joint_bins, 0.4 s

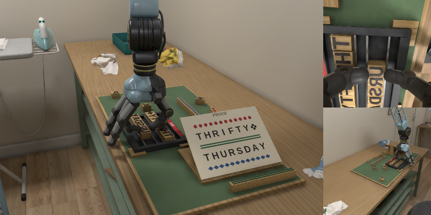R joints -56 81 -25 123 -51 -33 -103, 407 180 42, -2 0 -100, -94 -35 2, 22, tips 0 -25 158, 30 103 172, 0 21 160, -30 103 172. Torso joints 843. Camera 452 -630 484, 0 91 -41, 100 0 1

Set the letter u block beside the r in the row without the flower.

128 128 128 128 128 128 128 45 128 125 128 128 135 124 128 133 129 128 135 124 128
